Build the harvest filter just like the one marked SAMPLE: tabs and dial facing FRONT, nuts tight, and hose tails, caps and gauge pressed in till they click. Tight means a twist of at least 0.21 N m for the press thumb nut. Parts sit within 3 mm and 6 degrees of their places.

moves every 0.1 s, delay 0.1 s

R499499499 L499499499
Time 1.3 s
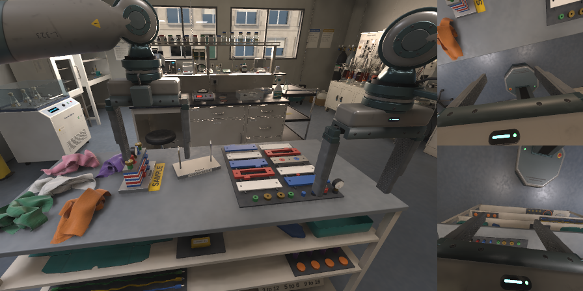C528 R566566324500600500400500494128e630489269 L463559346500600500600500506128e390504304 E496527

R499496499 L499496499
R499489499e499491502 L499489499e501492501
R500480498e499482502 L500480499e501483501
R500472498e499474502 L500472498e501475501
R500469498e499471502 L499469498e501472501
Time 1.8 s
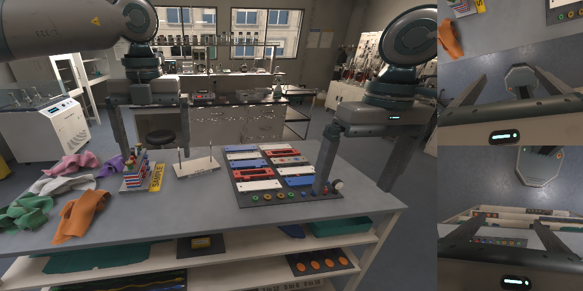C528 R566565324500600500400500494128e630488268 L463558347500600500600500506128e390503304 E496527

R499472499e499472503 L499472498e500473502
R499480499e499478504 L499480499e500480502
hold
hold
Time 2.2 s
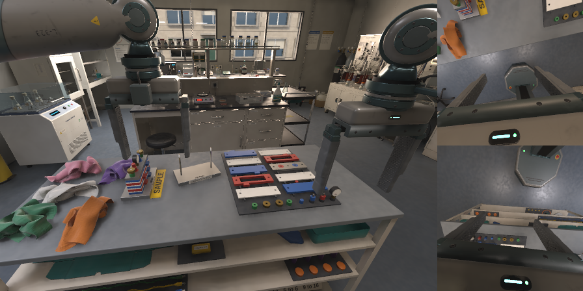C528 R566566324500600500400500494128e630489269 L463558347500600500600500506128e390504305 E496527

hold
hold
hold
hold
B503495506
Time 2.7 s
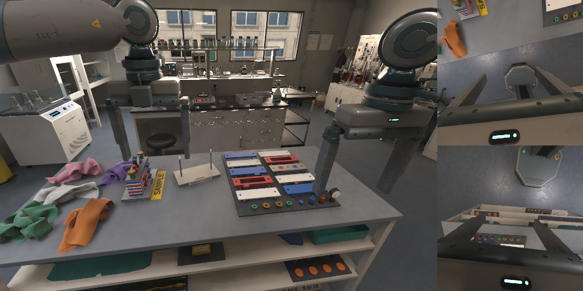C528 R566566324500600500400500494128e630489269 L463559346500600500600500506128e390505304 E496527

B507486518
B513475532
B519466544
B524458554
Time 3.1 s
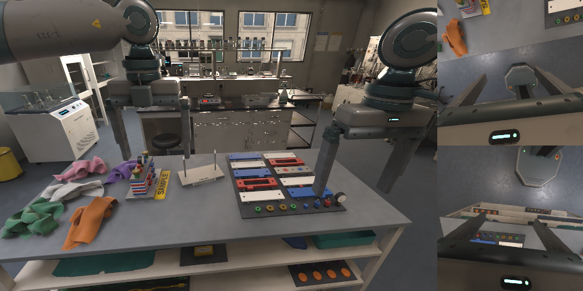C527 R566566325500600500400500494128e632490273 L463559347500600500600500506128e392505305 E496527

B528451564
B532446571
B535442577
B537440580
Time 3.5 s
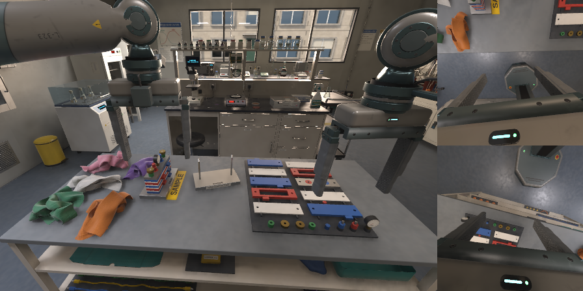C527 R566566325500600500400500494128e631489275 L463559347500600500600500506128e391505304 E496527

B537439581
B536441579
B533444574
B530449568
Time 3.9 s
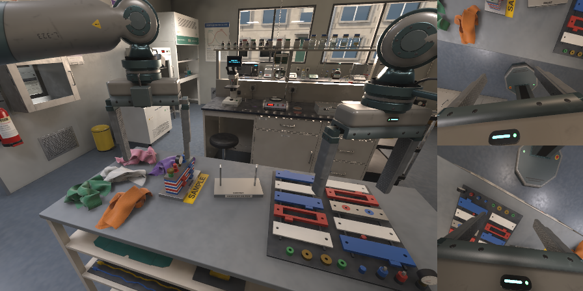C528 R566566324500600500400500494128e630489274 L463559347500600500600500506128e390505303 E496527

B526455560
B521462550
B516471537
B510481524
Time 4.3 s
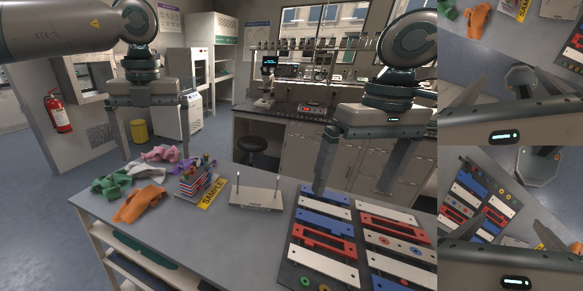C528 R565566324500600500400500494128e629489270 L463559346500600500600500506128e389505303 E496527

B505491511
hold
hold
hold
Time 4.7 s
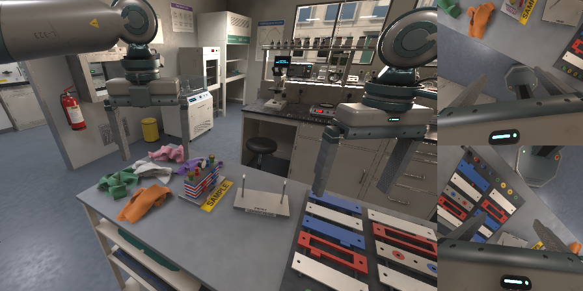C528 R565566324500600500400500494128e629489268 L463559346500600500600500506128e389504304 E496527

hold
hold
E493503
E471511
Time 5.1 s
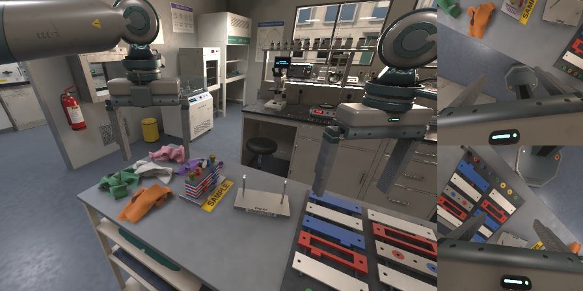C528 R566566324500600500400500494128e630489269 L463559347500600500600500506128e390505304 E496527

E438524
E405537
E383545
E380546
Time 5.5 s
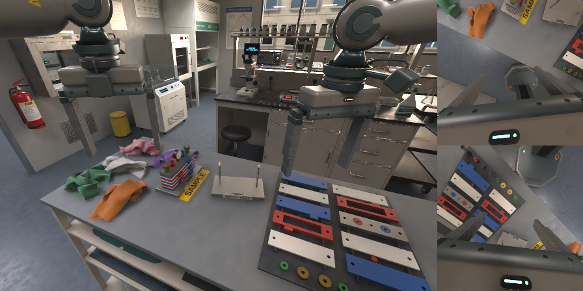C533 R539564339500600500405500470128e615487301 L434556334500600500595500530128e374502276 E482533

E397540
L500499498 E430527
hold
hold
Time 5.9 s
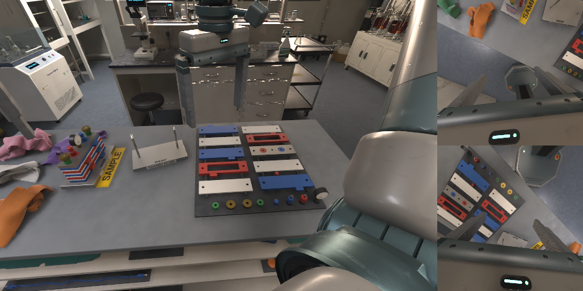C542 R491560347500600500425500434128e576483342 L396553301500600500575500566128e365499223 E459542

hold
hold
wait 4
R501498499
R503498501
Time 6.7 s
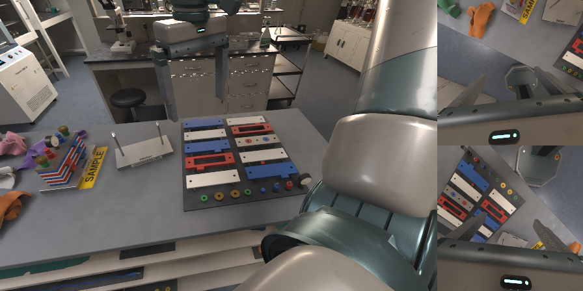C543 R487560347500600500427500432128e572483345 L394552298500600500573500568128e365498219 E457542

R505497504501501501500
R507497507e508501498
R509496509501502502500e510501496
R512495511501502502500e513501495
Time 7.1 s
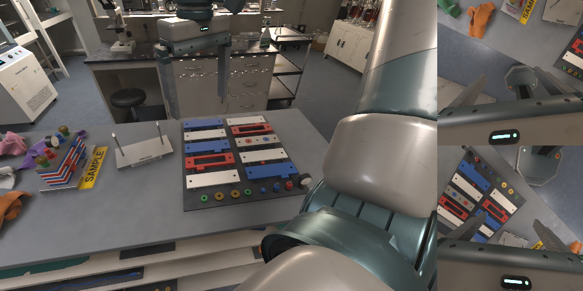C543 R489559349499600501426500433128e575484344 L394553298500600500573500568128e365498219 E457542

R514495513501503502500e515503495
R516494515501503502500e518504495
R518494516501503503500e520506494
R520494518502504503500e522507493
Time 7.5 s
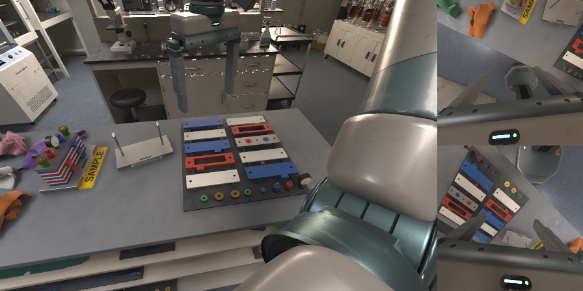C543 R494558354496600501424498435128e581485342 L394553298500600500573500568128e365498219 E457542

R523495519502504503500e524508493
R525496520502504504500e526510492
R527496520501504504500e527512492
R528497521501503504500e529514492
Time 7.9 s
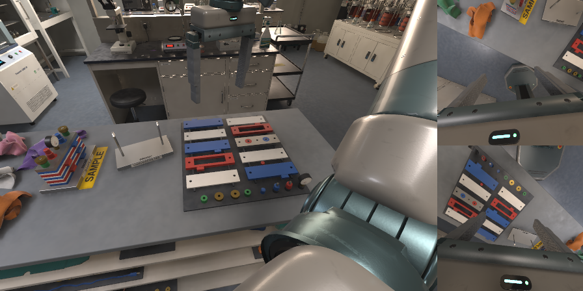C543 R501557360492600503421495438128e590489339 L394553298500600500573500568128e365498219 E457542

R529499521500503504500e528516492
R530501521500503505500e529519493
R531503521500503505500e530521493
R532506520500503505500e530524493
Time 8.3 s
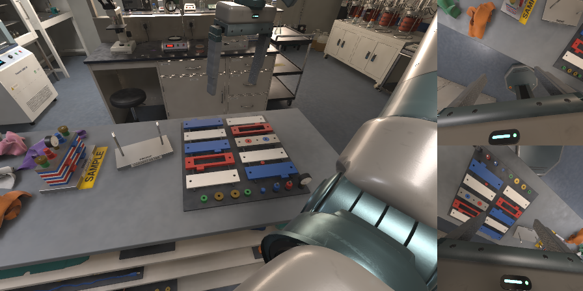C543 R511557368486599503420490441128e600495337 L394552298500600500573500568128e365498219 E457542

R532508519500503505500e529526494
R531511518499502505500e528529495
R530514517498501506500e526531496
R528517516498500506500e524534498
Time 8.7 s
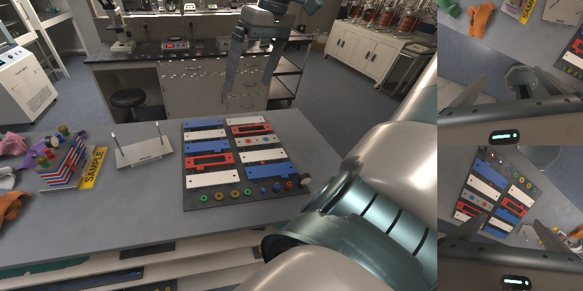C543 R521560374479598502419484443128e610505335 L394552298500600500573500568128e365498219 E457542

R525521515498499506500e522536499
R522523514498498506500e519538502
R518526513498497506500
R514528511497496505500
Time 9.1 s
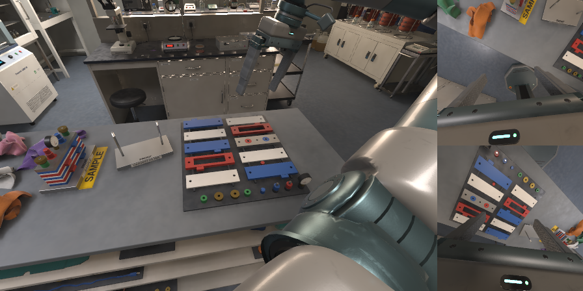C543 R528568380472596499422476442128e618518334 L394552298500600500573500568128e364498219 E457542

R510530510497495505500e509541509
R505531509497494505500e505542512
R500532508498492505500e502544514
R495533506498491505500e498543516
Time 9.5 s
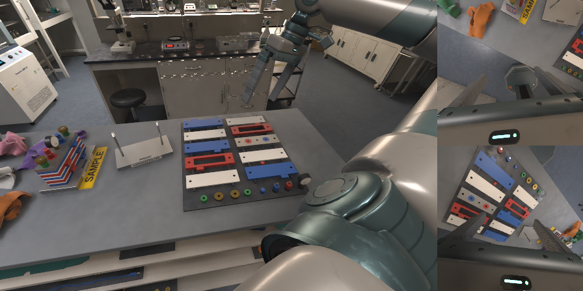C543 R531578383466594494427469438128e620531337 L394553298500600500573500568128e364498219 E457542

R491533505498490504500e494544519
R486532505499489504500e490542521
R482530504499488503500e486539523
R478529503500487503500e482535525
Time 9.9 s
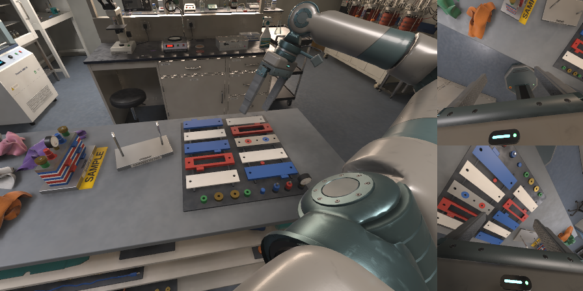C543 R527589385462592488437465431128e618544342 L394553298500600500573500568128e364498219 E457542

R475527502500486502500
R472525502501486502500
R471522501501485501500
R470519501502485501500e472519525 Le500501502
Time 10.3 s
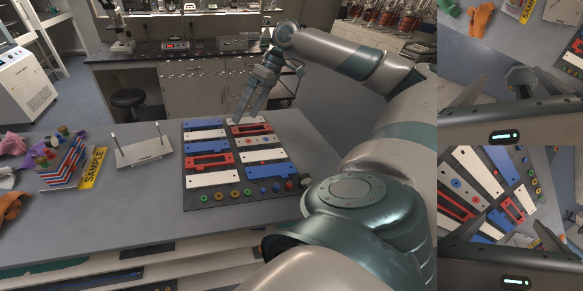C543 R519597386463591482449463422128e612553350 L394552298500600500573500568128e364498219 E457542

R469517501503484500500e470515526
R468514501504484500500e469508525
R466512501505483499500e466505526
R469509501505484498500e467501524
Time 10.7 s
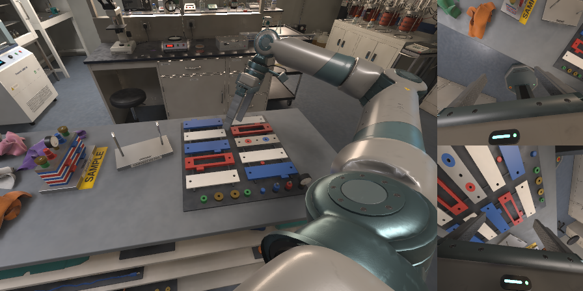C543 R509603387466591478464466413128e603557357 L394553298500600500573500568128e364499219 E457542

R471507501506484497500e467498523
R473504502506485497500e467494521
R475502503506485496500e467490519 Le501500502
R477500504507486496500e468487518 Le502499502
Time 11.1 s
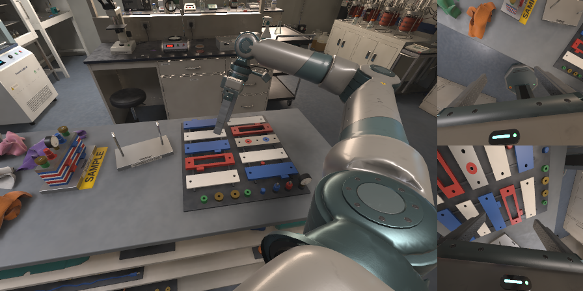C543 R500605388473594478479472406128e593556364 L394553298500600500573500568128e365498219 E457542

R479498504507486495500e470485515
R481496505508487495500e470484514
R483494506508488495500e472482512
R485493506508489495500e472481511
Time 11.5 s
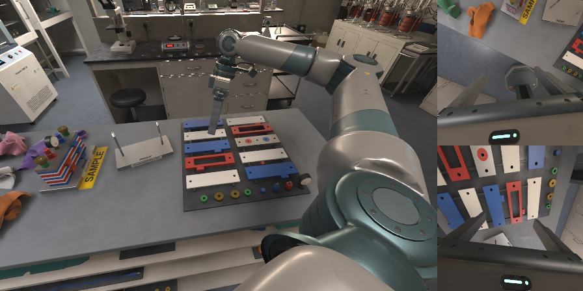C543 R494605390481597482492480402128e584550369 L394553298500600500573500568128e365498219 E457542

R487492507507489495500e475481509
R489491507507490495500e476482508
R491491507507491495500e479480506
R493490507507492495500e480480505
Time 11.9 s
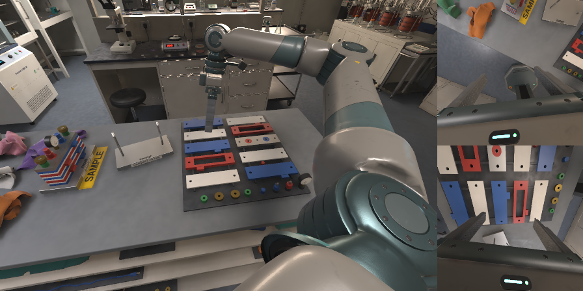C543 R490602393489599488503488401128e577544371 L394552298500600500573500568128e365498219 E457542

R495490507507493495500e482481504
R496490507506493495500e484483503
R497490507506494495500e486484502
R497490506505495496500e486485502
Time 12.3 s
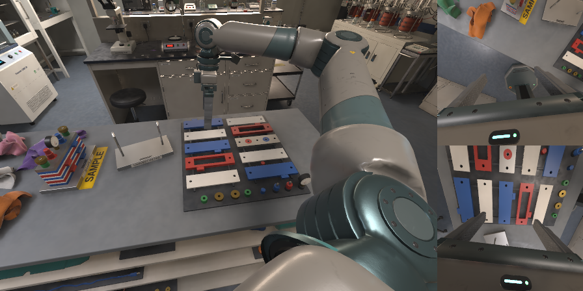C543 R488600396495600494510494401128e572538372 L394553298500600500573500568128e365498219 E457542

R498491505505496497500e488486501
R498492504504497497500e489488501
R499493504503497497500e490491501
R499493503502498498500e491492501
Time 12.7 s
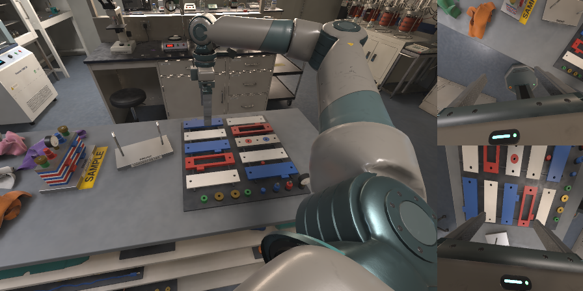C543 R488597398499600498514499401128e569534372 L394552298500600500573500568128e365498219 E457542

R500495502502498499500
hold
hold
hold
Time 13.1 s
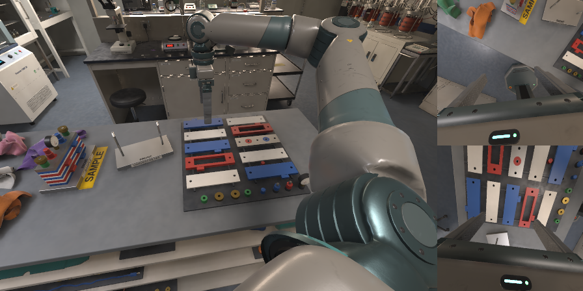C543 R488596399500600500516500401128e569533372 L394552298500600500573500568128e365498219 E457542

hold
hold
R499498497
R499497497
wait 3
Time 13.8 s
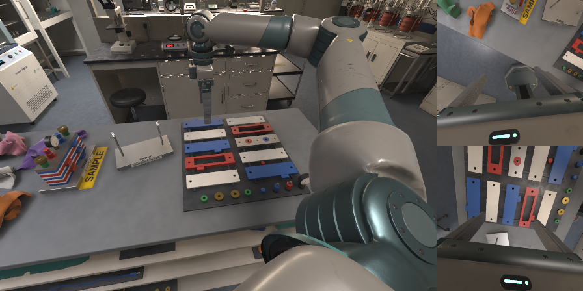C543 R487596398500600500516500401128e569533372 L394552298500600500573500568128e365498219 E457542

hold
R500505498500500499460 L498499491
R499513498500500499460 L495499481
R498527497500500499460 L490499463
R496540497500500500478 L486499448
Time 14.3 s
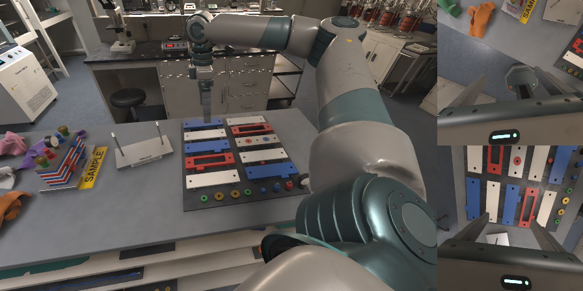C543 R487598398500600500516500401086e568534372 L393552295500600500573500568128e363498214 E457542

R495551497e493517505 L482499436
R495557497 L481499431500500499500
R495557497501500500500 L481499429e486515434
R496555497 L481499428e489517433
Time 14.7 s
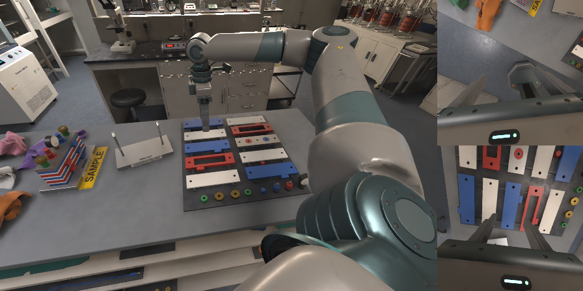C543 R486615398500600499516499401073e567540374 L388552276500600501573500568128e358502195 E457542

R497544498 L481500428e493519433
R498531498 L480500428e495523433
R499517498 L480500428e498525435
L481499428e501527436
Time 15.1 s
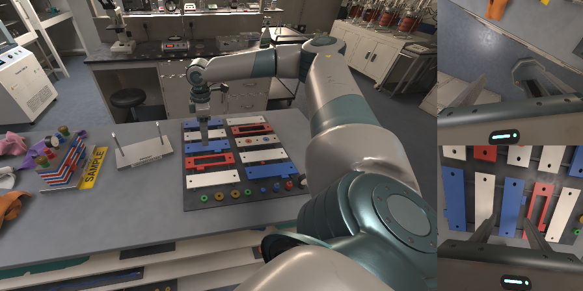C543 R485629398501600500516500401073e565544375 L381552254501600501573499568128e356509172 E457542

L481499429e504528439
L482499433
L485499445
L489499459
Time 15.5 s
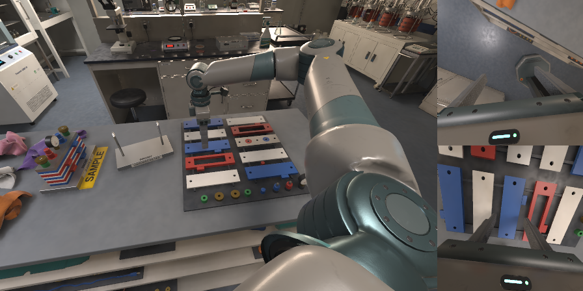C543 R484630398501600500516500401073e565544375 L375553232501600501573499568128e357518153 E457542

L494499476
hold
hold
R501499500
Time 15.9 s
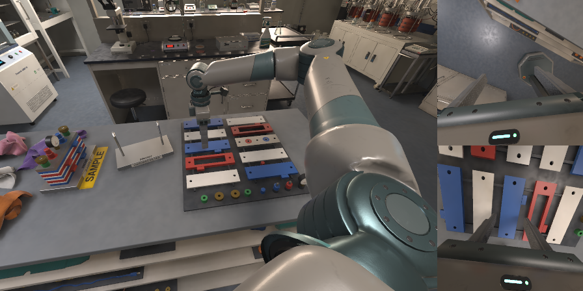C543 R484630398501600500516500401073e565544375 L373553224501600500573499568128e358522149 E457542

hold
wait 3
R501499500 L501499498
hold
hold
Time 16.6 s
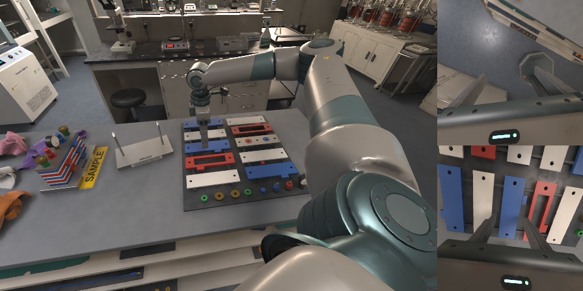C543 R484630398501600500516500401073e565544375 L373552224501600500573500568128e358521148 E457542

hold
hold
R501506500500501500500 L501499499
R502512500
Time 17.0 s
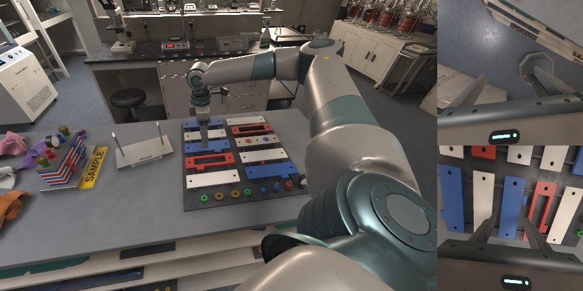C543 R485630398500600500516500401073e565545375 L373552224501600500573500568128e358521148 E457542

R502519500
R501522500
R501521499
R500518499
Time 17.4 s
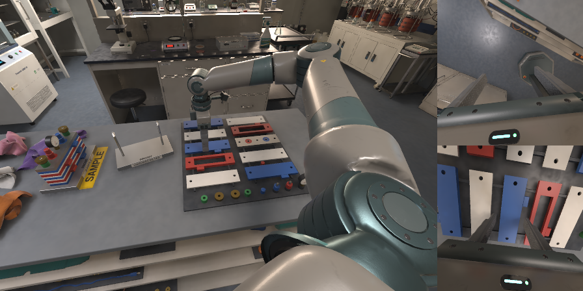C543 R485637398501600500515500401073e564547376 L373552224501600500573500568128e358521148 E457542

R501511499
R501506499
hold
R500500499500500501470
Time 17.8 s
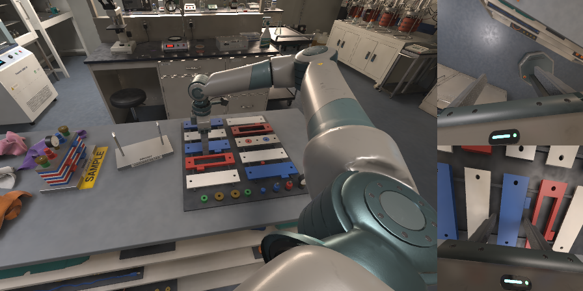C543 R485640398501600500515500401073e563549376 L373552224501600500573500568128e358521148 E457542

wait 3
R501499500500500500500
hold
hold
R501491499
